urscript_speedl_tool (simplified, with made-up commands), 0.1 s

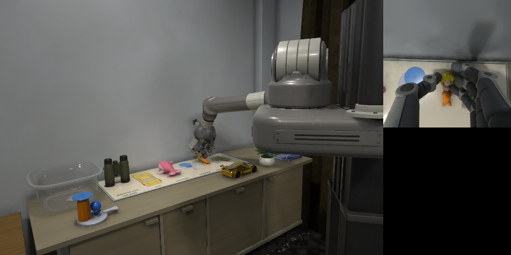R 28 372 1367, -23 91 34, 83 0 56, 29, tips 0 -24 175, 30 17 176, 0 28 179, -30 19 177. Base. Camera 421, -1 17 99, 100 4 0

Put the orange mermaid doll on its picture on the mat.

speedl(in_tool([0.002, 0.000, -0.003, 0.00, 0.00, 0.00]), a=5)
rq_move(230)
set_thumb([0.000, -0.037, 0.011])
set_index([0.000, 0.000, 0.000])
set_middle([0.000, 0.064, 0.020])
set_ring([0.000, 0.000, 0.000])
set_base([0.000, 0.000, 0.00])
